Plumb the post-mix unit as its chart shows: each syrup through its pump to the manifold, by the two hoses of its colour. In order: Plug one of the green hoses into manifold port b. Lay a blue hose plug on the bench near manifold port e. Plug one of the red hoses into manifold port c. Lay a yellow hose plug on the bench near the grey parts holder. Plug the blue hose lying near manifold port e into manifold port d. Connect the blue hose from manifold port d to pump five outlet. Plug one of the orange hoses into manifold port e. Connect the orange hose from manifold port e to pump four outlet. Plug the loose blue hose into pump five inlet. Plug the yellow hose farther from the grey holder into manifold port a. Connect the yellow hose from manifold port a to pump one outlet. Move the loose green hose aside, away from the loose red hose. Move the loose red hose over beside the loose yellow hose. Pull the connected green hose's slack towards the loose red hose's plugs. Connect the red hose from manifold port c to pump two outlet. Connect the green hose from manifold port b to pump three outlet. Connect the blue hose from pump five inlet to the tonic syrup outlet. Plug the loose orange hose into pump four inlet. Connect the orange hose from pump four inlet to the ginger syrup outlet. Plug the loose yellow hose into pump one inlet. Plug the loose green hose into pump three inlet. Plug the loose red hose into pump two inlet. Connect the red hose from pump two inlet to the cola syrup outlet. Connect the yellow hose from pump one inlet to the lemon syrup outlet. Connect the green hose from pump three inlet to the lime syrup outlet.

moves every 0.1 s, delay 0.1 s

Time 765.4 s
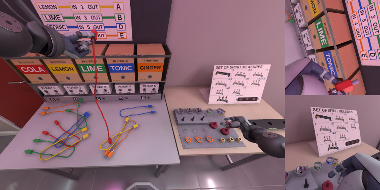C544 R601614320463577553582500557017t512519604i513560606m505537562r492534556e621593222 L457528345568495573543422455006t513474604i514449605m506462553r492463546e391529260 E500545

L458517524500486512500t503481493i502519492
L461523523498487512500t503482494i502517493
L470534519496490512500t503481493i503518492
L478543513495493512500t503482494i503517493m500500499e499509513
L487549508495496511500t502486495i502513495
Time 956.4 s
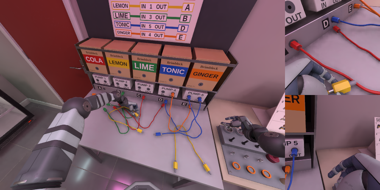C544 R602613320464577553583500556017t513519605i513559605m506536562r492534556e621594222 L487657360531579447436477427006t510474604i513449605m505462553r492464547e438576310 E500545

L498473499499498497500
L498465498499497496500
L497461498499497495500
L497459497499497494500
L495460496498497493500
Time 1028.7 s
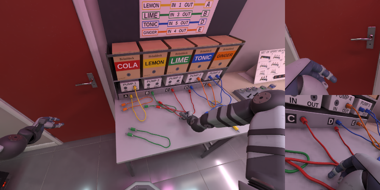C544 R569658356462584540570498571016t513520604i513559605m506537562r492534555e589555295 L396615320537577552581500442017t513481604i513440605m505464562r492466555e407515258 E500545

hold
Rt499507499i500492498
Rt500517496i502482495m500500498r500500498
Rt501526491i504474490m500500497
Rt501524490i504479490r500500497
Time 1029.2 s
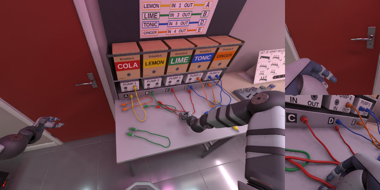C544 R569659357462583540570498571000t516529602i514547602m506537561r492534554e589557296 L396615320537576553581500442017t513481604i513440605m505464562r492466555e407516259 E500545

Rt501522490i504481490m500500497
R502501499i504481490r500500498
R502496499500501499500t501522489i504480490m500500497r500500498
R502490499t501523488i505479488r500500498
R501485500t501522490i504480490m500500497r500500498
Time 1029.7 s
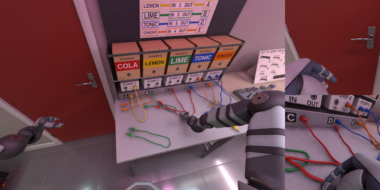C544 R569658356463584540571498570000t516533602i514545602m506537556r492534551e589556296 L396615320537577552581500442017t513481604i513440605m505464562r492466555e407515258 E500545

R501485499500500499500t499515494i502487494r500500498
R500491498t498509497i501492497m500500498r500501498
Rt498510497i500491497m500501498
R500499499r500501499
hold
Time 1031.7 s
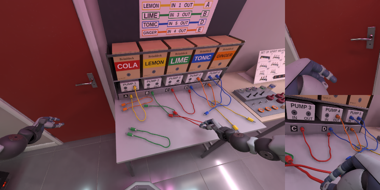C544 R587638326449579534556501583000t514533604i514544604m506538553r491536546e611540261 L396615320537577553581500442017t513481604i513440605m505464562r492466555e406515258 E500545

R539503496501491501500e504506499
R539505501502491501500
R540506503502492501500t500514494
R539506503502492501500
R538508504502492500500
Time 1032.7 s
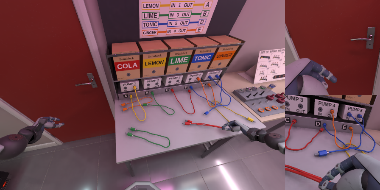C544 R626649329444580521531497595000t516532605i517542604m506538553r491536546e620561256 L396615320537577552581500442017t513481604i513440605m505464562r492466555e406516258 E500545

R517521506500501493500t501529484i504475484
R512514503500501495500t503532482i506472482
R506506502t503532482
R501501500t502526487i505478487
Rt501519492i503485493m500500499
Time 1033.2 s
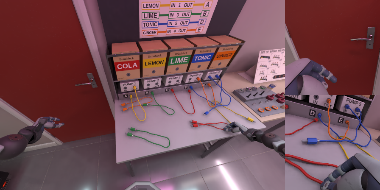C544 R634658331451585520531495595000t514533605i514542604m506538553r491536546e621571258 L396615320537577552581500442017t513481604i513440605m505464562r492466555e406516258 E500545

Rt500516494i502487495
hold
Ri502486494
Rt498518493m500500501
R498498499
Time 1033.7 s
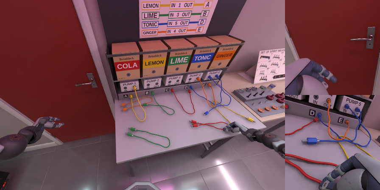C544 R634658331451585520531495595000t515532605i515541605m506538552r491536546e621571259 L396615320537577552581500442017t513481604i513440605m505464562r492466555e406516258 E500545

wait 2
R499499499
hold
Rt500516494i502489495m500500501r500500501
Rt499505497i500500498m500499504r501499504
Rt498493499i499511500m500500505r501498506
Rt498489499i498515500m500499507r500500506
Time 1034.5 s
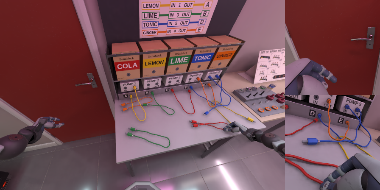C544 R633658332451585520531495595000t514532605i514542605m506538553r491536547e621571259 L396615320537577552581500442017t513481604i513440605m505464562r492466555e406516258 E500545

Rt499488500i499515501m500498504r500499505
Rt499493500i499508500m500499503r500499504
Rt500498500i500502500m499500502
hold
R499492499
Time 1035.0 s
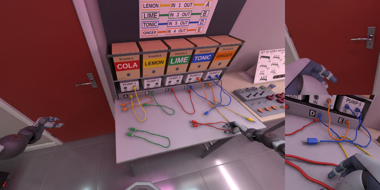C544 R633658332451585520531495595014t512521604i513558605m506536561r492534555e621571259 L396615320537577552581500442017t513481604i513440605m505464562r492466555e406516258 E500545

R498481499
R495469501m500500501
R489461504
R477466509
R462482516500501500500
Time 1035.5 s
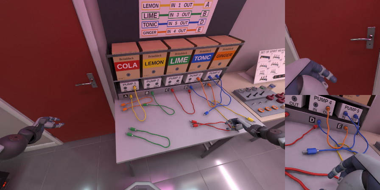C544 R631646333451585521531495595014t513521604i513558605m505536562r492534556e619560258 L396615320537577553581500442017t513481604i513440605m505464562r492466555e406516258 E500545

R451496522499502501500
R445500525499503501500
R443499526500503501500
R444498525500503501500
R443497525500503500500
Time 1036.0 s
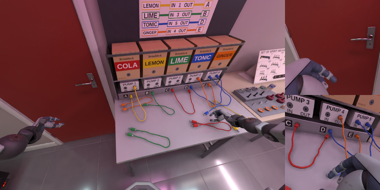C544 R606642345451584522535496593014t513521604i513558605m505536562r492534556e612550268 L396615320537577552581500442017t513481604i513440605m505464562r492466555e406516258 E500545

R443497525500503500500
R443497526500503501500
R444497526500503501500
R445499525500503501500
R446501524500503501500
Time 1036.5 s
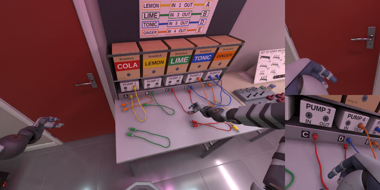C544 R579641358451584524540497591014t513521604i513558605m505536562r492534556e599547284 L396615320537577552581500442017t513481604i513440605m505464562r492466555e406515258 E500545

R452507522500503501500
R459516519500503500500
R469520514500502500500
R480518509
R490512504501501501500
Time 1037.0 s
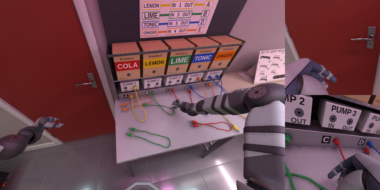C544 R552647371451583526545498589014t513521604i513558605m505536562r492534556e582552298 L396615320537577552581500442017t513481604i513440605m505464562r492466555e407515258 E500545

hold
R501500499
hold
hold
hold
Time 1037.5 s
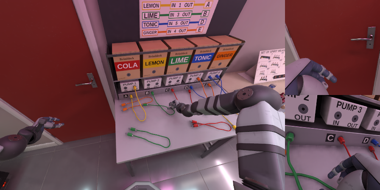C544 R549651373451582527546498589014t513521604i513558605m505536562r492534556e580555300 L396615320537576553581500442017t513481604i513440605m505464562r492466555e406515258 E500545

hold
R502500499
hold
hold
hold
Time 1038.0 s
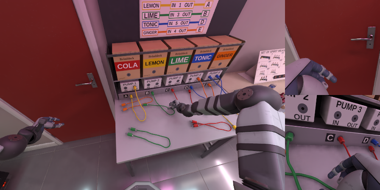C544 R549651373451582527546498589014t513521604i513558605m505536562r492534556e580555300 L396615320537577552581500442017t513481604i513440605m505464562r492466555e406515258 E500545

R496501507
R492504515
R490509517500501499500
R492512514
R495514508
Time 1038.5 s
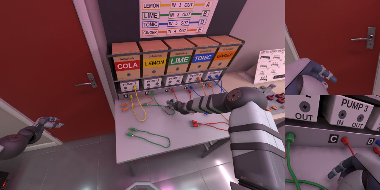C544 R546654379451583528547498588014t513521604i513558605m505536562r492534556e576559303 L396615320537577552581500442017t513481604i513440605m505464562r492466555e406515258 E500545

R499513502
R501510499
R501507498
R501505498
Rt498502500i500497500
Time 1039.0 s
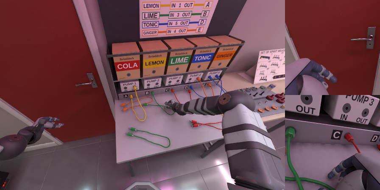C544 R545658381451583528547497588013t514521604i513558605m505536562r492534556e574565305 L396615320537576553581500442017t513481604i513440605m505464562r492466555e406516258 E500545

Rt500514496i502485496m500500498r500500498
Rt501526491i504474490m500500497
Rt501529488i504474487r500500497
Rt501521490i504482490m500500497
Rt501521490i504481490r500500498
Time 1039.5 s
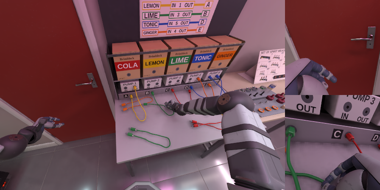C544 R545659381451583528547498588000t516534601i515544601m505536560r492534553e574565305 L396615320537577552581500442017t513481604i513440605m505464562r492466555e407516258 E500545

R501497498t501521490m500500497r500500498
R501492498t501522489i504479489r500500498
R500488499500500501500t501521490i504481490m500500497r500500498
R500488498t500514494i503487494r500500498
R500492498t499509497i501492497m500500498r500500498
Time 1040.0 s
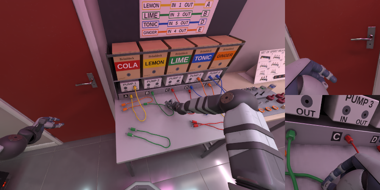C544 R545656380451583528547498588000t515534602i514544603m505536555r492534550e574563304 L396615320537577552581500442017t513481604i513440605m505464562r492466555e406515257 E500545

Rm500500498r500501498
Rm500501498
Rt499510497i502491497r500501499
R501498499m500501499r500501499
R505491498500502501500t499510496i502490496
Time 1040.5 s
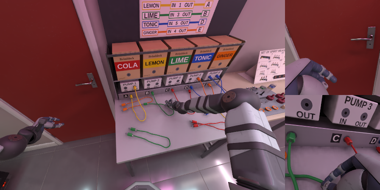C544 R545655380451583528547498588000t516535603i514544604m505537553r492535548e574561304 L396615320537577552581500442017t513481604i513440605m505464562r492466555e406515258 E500545

R509484496501505501500t498511496i501489496r500501499
R512478494502508502500
R515475494501509502500
R517473494501510502500t499513495i502489495
R517473494502511501500
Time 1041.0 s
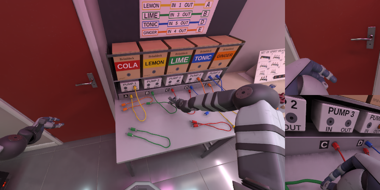C544 R550645379452581535557498582000t515534604i514543604m505538552r492536547e578554301 L396615320537577553581500442017t513481604i513440605m505464562r492466555e406515258 E500545

R518474494501511500500e509484489
R519474494501512500500
R519475494500512499500
R520475495500512498500
R520476495500513498500
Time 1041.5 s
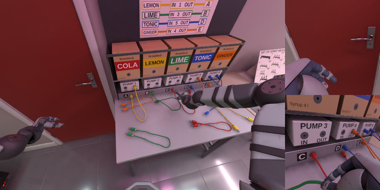C544 R561631376461580546574497568000t515535604i514543604m505538552r492536547e582544294 L396614320537577552581500442017t513481604i513440605m505464562r492466555e407515258 E500545

R519477494500513498500
R515482495499510498500
R511487497499507499500
R506493498
hold
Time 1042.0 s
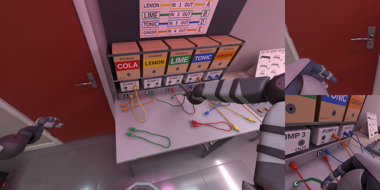C544 R569622375472581551584496553000t515535604i514543604m505538552r492536547e581538291 L396614320537577552581500442017t513481604i513440605m505464562r492466555e407515258 E500545

hold
hold
hold
hold
hold
hold
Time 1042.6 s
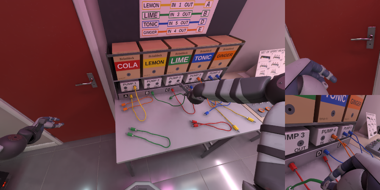C544 R569621375472581551585496553000t515535604i514543604m505538552r492536547e581537291 L396614320537577552581500442017t513481604i513440605m505464562r492466555e407515258 E500545

R500507495500500501500
R500514491500500503500
R500520488500500505500
R499523487500500506500
R499525486500500506500
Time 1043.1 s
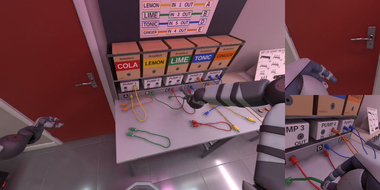C544 R568628371468580551585500553000t515535604i514543604m505538552r492536547e583540291 L396614320537577552581500442017t513481604i513440605m505464562r492466555e407515258 E500545

R499525486500500505500
R498526488501500503500
R497527490501501501500
R496527492501502499500
R496527494502502496500
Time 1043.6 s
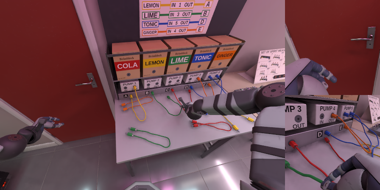C544 R567643366464578552585504552000t515535604i514543604m505538552r492536547e586548294 L396614320537577552581500442017t513481604i513440605m505464562r492466555e407515258 E500545

R495527496502503494500
R495525498502503493500
R496520498502502494500
R497514498501502496500
R499507498
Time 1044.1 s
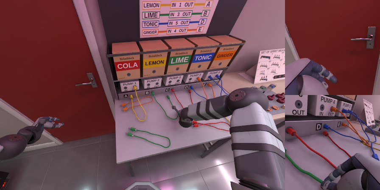C544 R565656364475579556588494548000t515535604i514543604m505538552r492536547e578560302 L396615320537577552581500442017t513481604i513440605m505464562r492466555e407515257 E500545

hold
hold
hold
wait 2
Rt499508497i501493497m500500502r500499501
Rt498496500i500504500m500498503r500499504
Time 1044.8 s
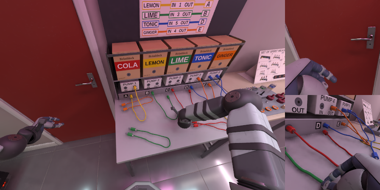C544 R565657364476579556588493547000t515535604i514543604m505538553r492536547e576562303 L396614320537577552581500442017t513481604i513440605m505464562r492466555e407515258 E500545

Rt498486501i499514501m500499508r500498508
Rt498484501i498516501m500500505
Ri499512501m500500503
Rm500500502r500500502
Rm500500502
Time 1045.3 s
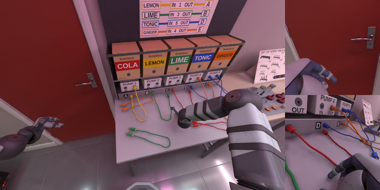C544 R565657364476579556588493547015t513520604i513559605m505536559r492534555e576562303 L396614320537577552581500442017t513481604i513440605m505464562r492466555e407515258 E500545

Rm500500502
Rm500500502
R500498499
R500488499500500499500
R501473498499500499500
R501459498497500498500
R500451497496500498500
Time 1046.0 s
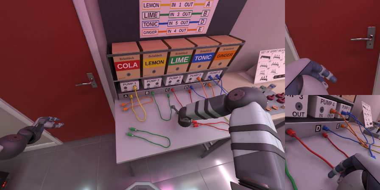C544 R565652364477580556588493547016t513519604i513560605m505536562r492534555e577557302 L396615320537577552581500442017t513481604i513440605m505464562r492466555e407515257 E500545

R500447497496501498500
R501447498496501498500
R500456499497500498500
R501469499498500499500
R501483499
